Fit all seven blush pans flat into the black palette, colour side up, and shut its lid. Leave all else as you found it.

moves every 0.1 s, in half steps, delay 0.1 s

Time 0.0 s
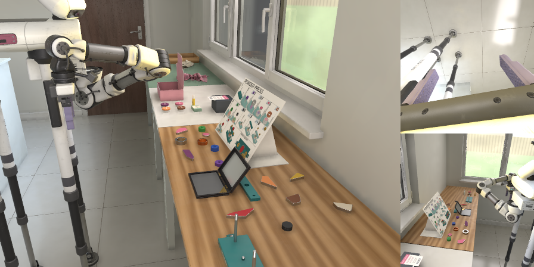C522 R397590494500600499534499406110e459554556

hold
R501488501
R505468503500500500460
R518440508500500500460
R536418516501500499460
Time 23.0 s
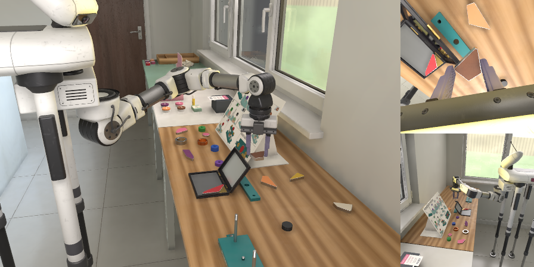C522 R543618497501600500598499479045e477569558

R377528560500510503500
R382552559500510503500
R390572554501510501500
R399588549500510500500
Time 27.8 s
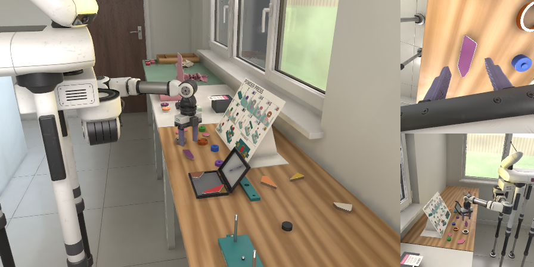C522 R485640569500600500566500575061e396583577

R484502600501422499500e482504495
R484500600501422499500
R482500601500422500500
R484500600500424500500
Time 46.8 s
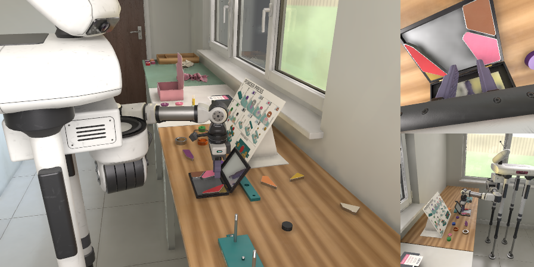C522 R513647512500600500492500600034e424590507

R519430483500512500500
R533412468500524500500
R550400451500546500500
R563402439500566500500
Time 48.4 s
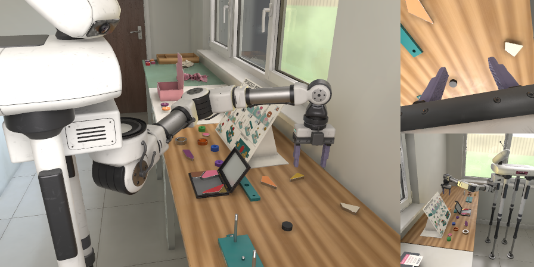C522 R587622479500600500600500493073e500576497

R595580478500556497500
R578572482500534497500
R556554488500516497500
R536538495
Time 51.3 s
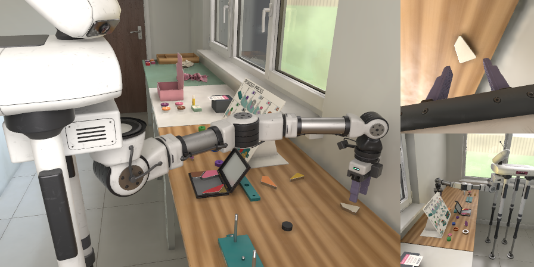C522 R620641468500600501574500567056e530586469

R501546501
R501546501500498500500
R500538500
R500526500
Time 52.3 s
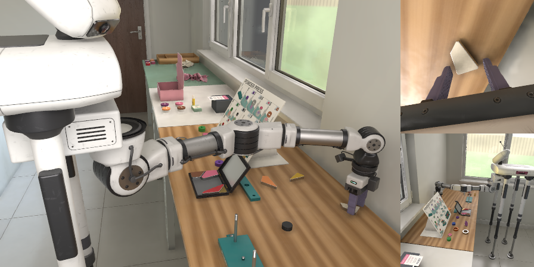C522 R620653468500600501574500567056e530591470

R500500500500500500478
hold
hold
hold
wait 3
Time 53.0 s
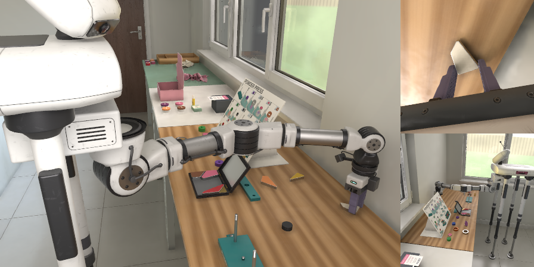C522 R620652468500600501574500567039e530591470

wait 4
R500496500
R496480501
R489460502
R467434505500496500500
R443418511500492500500
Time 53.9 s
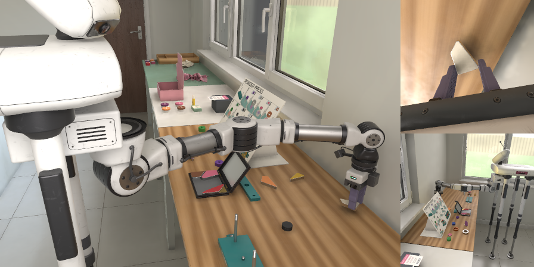C522 R619647468500600501574499568039e529589471

R418410516499484501500
R400414519499476501500
R381428522500470503500e405470586
R371446523500470503500e394478583
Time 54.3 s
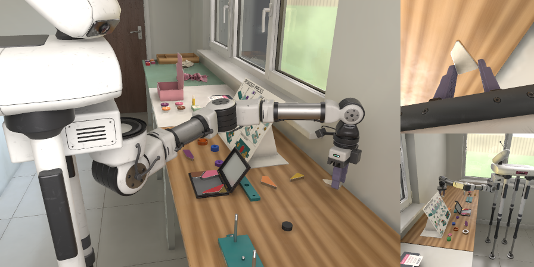C522 R605632471501600501566499575039e516580486

R365468526500470503500
R361486527500468503500
R358496527499468501500
R358500527499468501500
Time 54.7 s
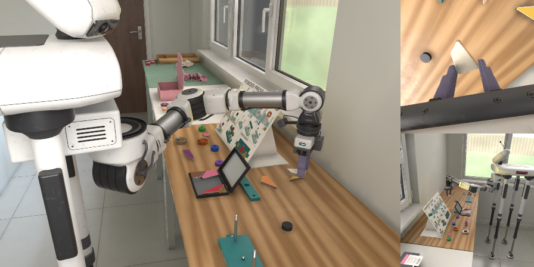C522 R575624476501600501546499589039e493577502

R358502527500468503500
R358502527498468504500
R362502534499468501500e360510520
R368504547499468501500
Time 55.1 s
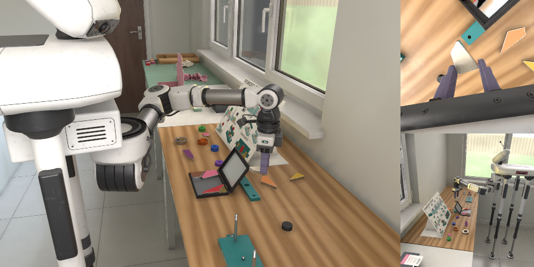C522 R550624480500600501529499596039e465576510

R388512572499468501500
R408526595500470503500
R427554602500470503500
R439576594500472500500
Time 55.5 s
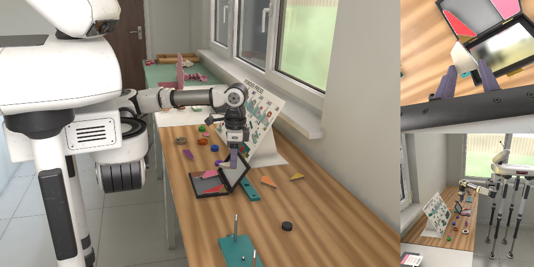C522 R524627496500600500505500600039e439580510

R453582579500480500500
R462574563500488500500
R476558540
R487542522
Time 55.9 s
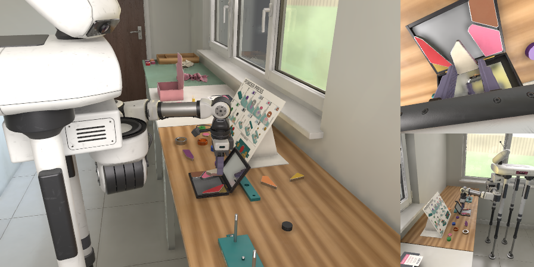C522 R515643510499600499492500600039e426588507

R495520507
R499506501
R500500500
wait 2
R503500500
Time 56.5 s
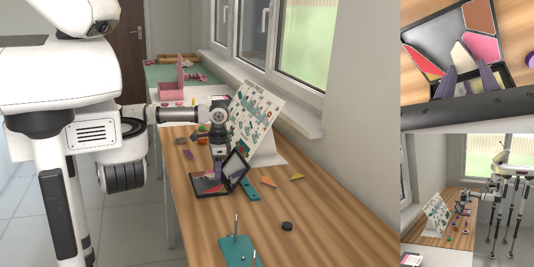C522 R514647512500600500492500600039e424591507

R504504502
R504508502
R501510501
R501510501
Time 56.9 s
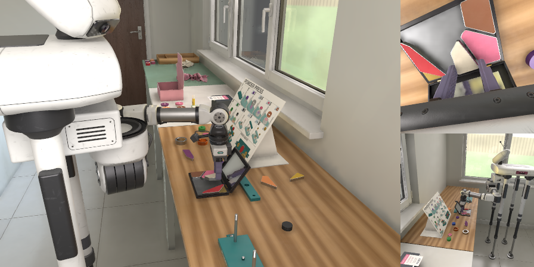C522 R514648512500600500492500600039e425591507

R501510501
R501506504
R502502506
hold
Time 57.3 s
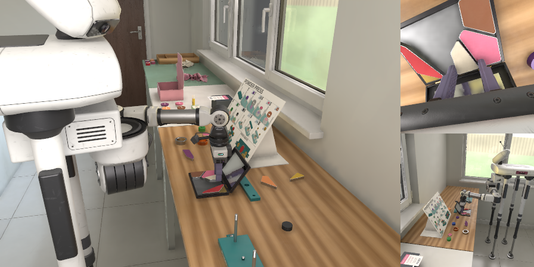C522 R515650513500600500492500600039e425592507

R501500501
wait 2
R500500500501500499510
R500500500501500499506
hold
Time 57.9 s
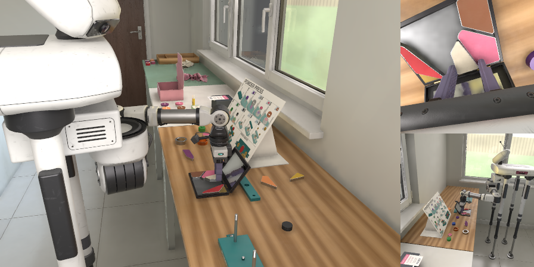C522 R515650513500600500492500600039e425592507

hold
hold
hold
R501490501
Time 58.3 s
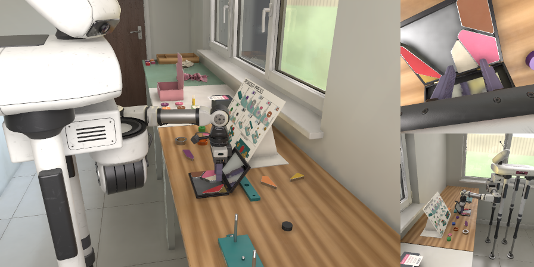C522 R515650513500600500492500600045e425592507

R503472500
R513446502500510500512
R524420503500526500500e528470507
R539402508500546500500e546458510
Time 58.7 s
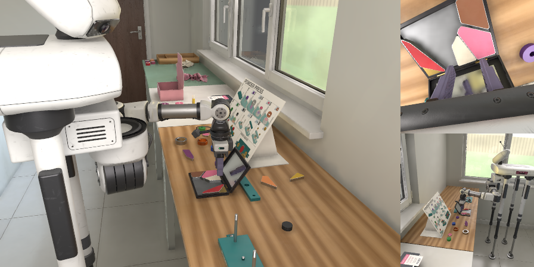C522 R516644514500600500494500600045e426589507

R555394510500562500500e560450511
R574404515500574500500e578426506
R597424519500578500500e597434505
R611452517500580500500
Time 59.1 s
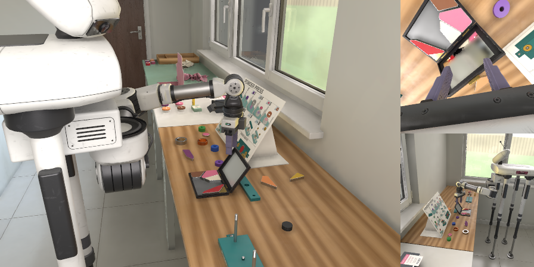C522 R529622517500600500540500592057e437578510

R623478509499580499500
R608518493500580500500
R578566471501578499500
R549596462501570499500
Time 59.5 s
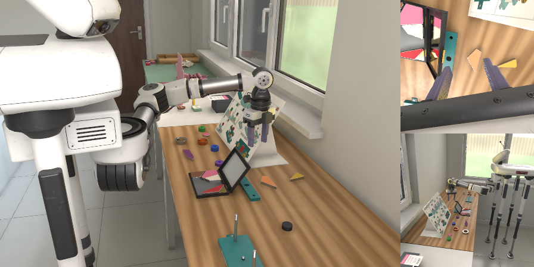C522 R551621517499600500583501556057e461575510

R532600467500554497500
R521580476501534499500
R514556485
R508532491500504500500
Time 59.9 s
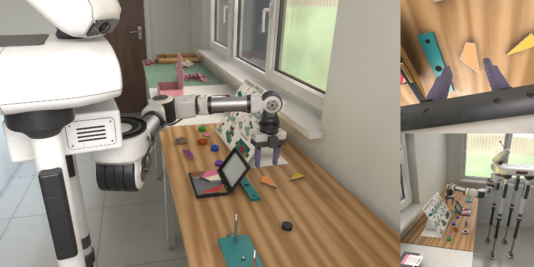C522 R557639511500600501597500526057e467584511

hold
hold
hold
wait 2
R500516500
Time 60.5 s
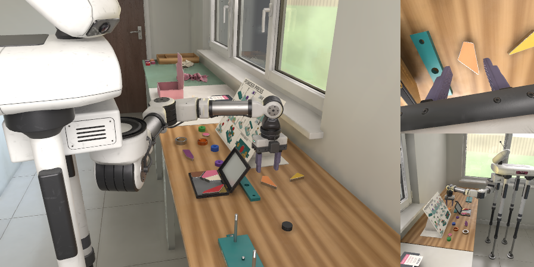C522 R558641510500600501597500525057e468586511

R499532499
R500544497
R501544499
R500538500
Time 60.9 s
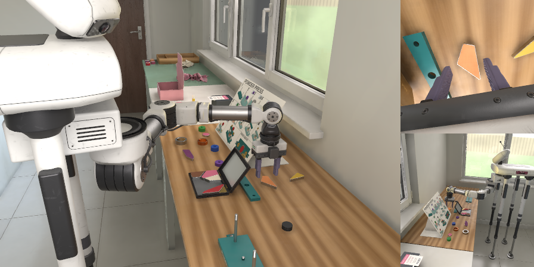C522 R558646510500600500597500525057e468589511

R500526500
R500514500
R500506500500502500500
hold
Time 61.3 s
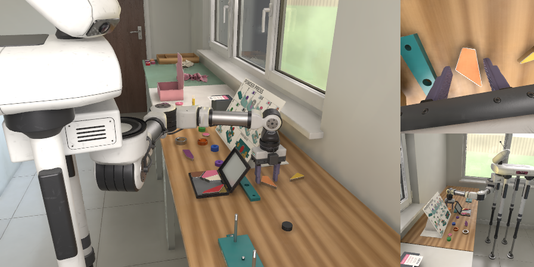C522 R558652510500600500597500525057e468592511

hold
R500498500500500500479
hold
hold
hold
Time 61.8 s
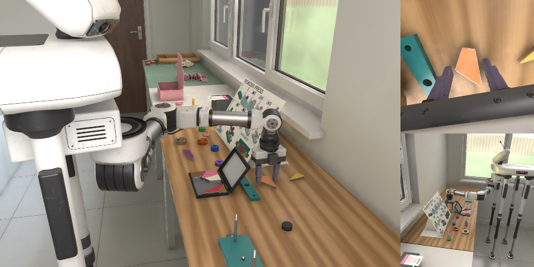C522 R558652510500600500597500524046e468592511

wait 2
R500498500500500500495
R499482501
R496460501500502500500
R490430506500510500500
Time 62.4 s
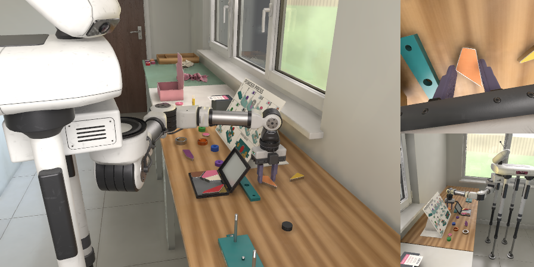C522 R558651510500600500597500524040e468591511

R484408509500520500500
R474388515500536500500
R463380519500550500500
R445392525500556500500
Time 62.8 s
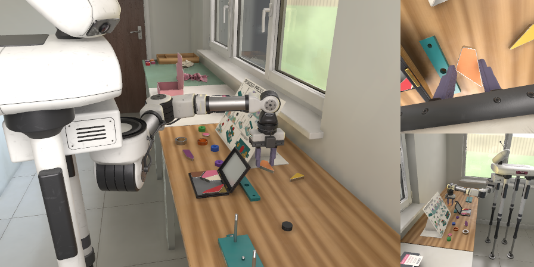C522 R556637511500600501599500515040e465582511

R425416524500558500500e429446496
R399454501500558500500e403464495
R383490473499560501500e386492494
R382530457499560501500
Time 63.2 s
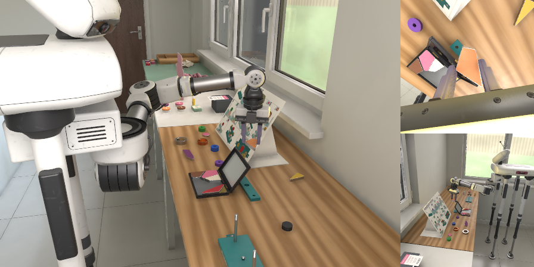C522 R540616515501600501596499471040e451572510

R392560456499558501500
R412588461499556501500
R430606469499554501500
R448604477499544501500
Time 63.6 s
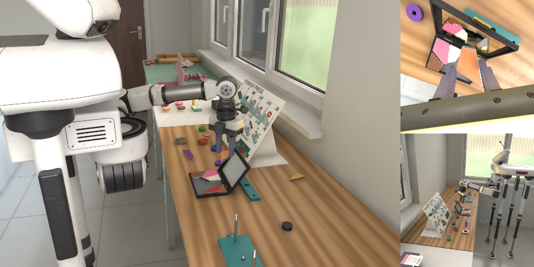C522 R518626506501600500576500435040e429580508

R461590483500528500500
R475564490500514500500
R488542495
R496522498
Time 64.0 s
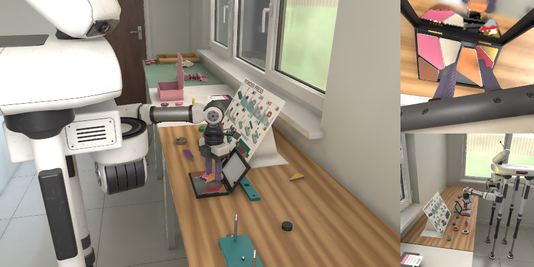C522 R510644502501600500559500419040e420591505

hold
hold
hold
hold
R501498501
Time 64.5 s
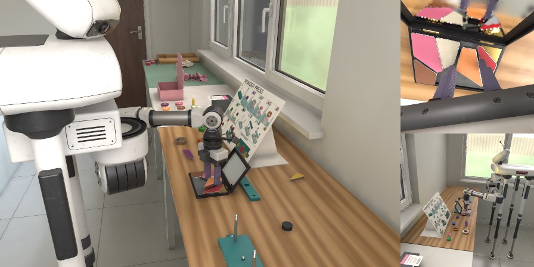C522 R509647502500600500559500419040e419593505

R501500501500498500500
R500506500
R500510500
R500512500
R503510500
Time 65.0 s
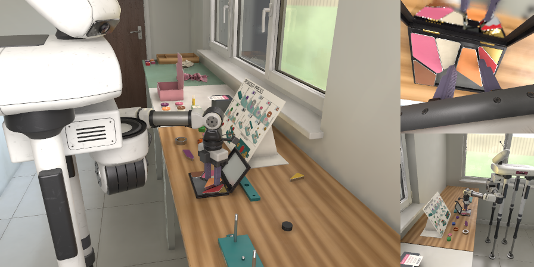C522 R510648502500600500560500420040e419593505

R504506499
R506502498
hold
hold
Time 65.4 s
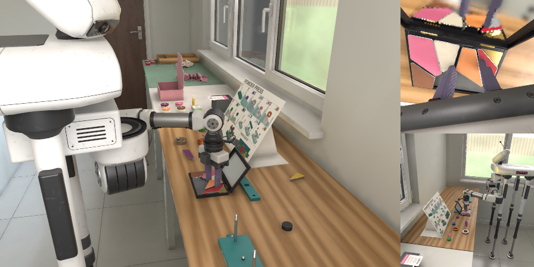C522 R510650502500600500560500420040e420594505

hold
R500500500500500500510
R500500500500500500506
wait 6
R500490500
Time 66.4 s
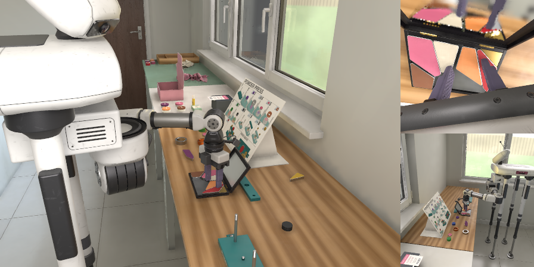C522 R510650502500600500559500420046e420594505

R499474501
R495458515500492500500
R486450536500480500500
R475460565500462500500
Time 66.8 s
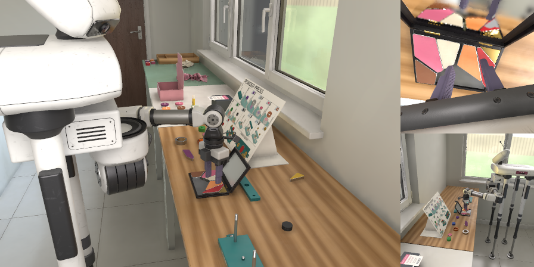C522 R510645503500600500561500421046e420591505

R463478591500444500500
R458494609500432500500
R456502616500428500500
R456504616500426500500
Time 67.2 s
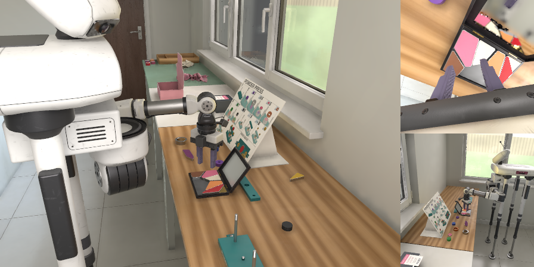C522 R503640520501600500585499447046e414588503

R455504615501426501500
R456504613501428501500e500502500
R456504613503428500500e510504505
R461504607501438499500e514502507
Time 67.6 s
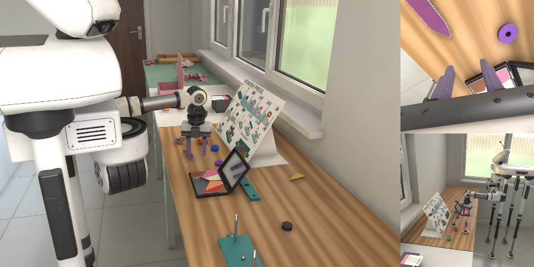C522 R493640543500600500600500496046e413588502

R466502591500454500500e517498507
R474502571500472500500e517502507
R483502547
R490502528503496500500
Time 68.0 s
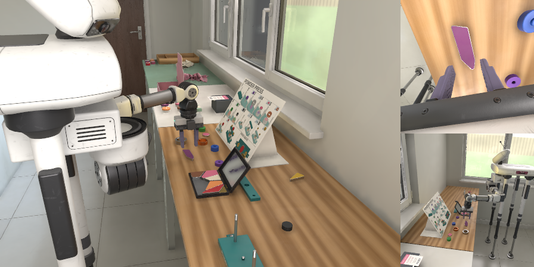C522 R486641560500600499596500529046e417588504

R496500511
hold
hold
R501514501500502500500
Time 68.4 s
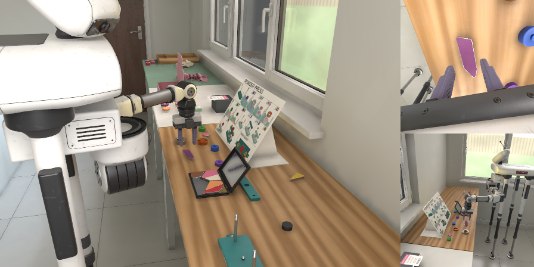C522 R484641565500600500595500532046e417588504

R501530501
R503544500
R503546500500502500500
R501538499
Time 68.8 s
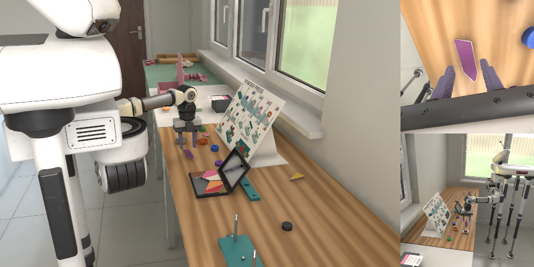C522 R484646565500600500595500531046e418591504

R500524500
R500512500
hold
hold
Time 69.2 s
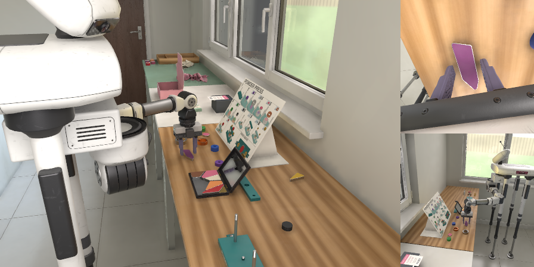C522 R485652565500600500595500530046e418593504

hold
R500500500500500500479
hold
hold
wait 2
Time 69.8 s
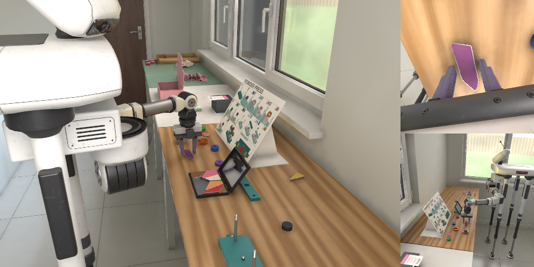C522 R485652565500600500595500530034e418593504

hold
R500496500
R499482499500500500495
R502462493
R506442473500506500500
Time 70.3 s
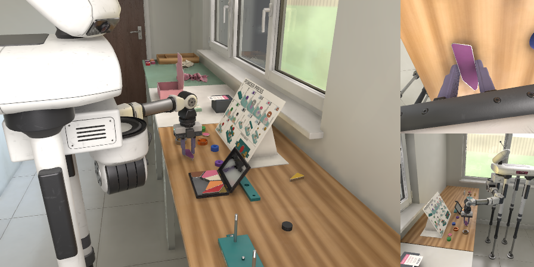C522 R485652565500600500595500530029e418593504

R512434447500514500500
R518446415500524500500
R524466388499530501500
R526486373499534501500
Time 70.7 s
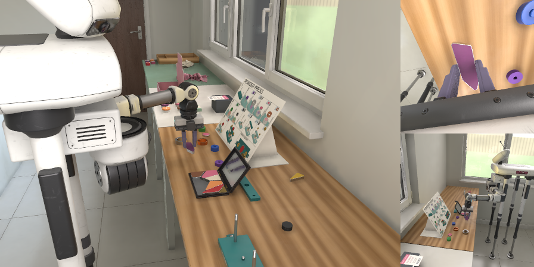C522 R487639555501600501598499522029e414587503

R528496369499534501500
R528500369499534501500e485506492
R529502370499534501500e492512497
R528508371497536500500e500508500
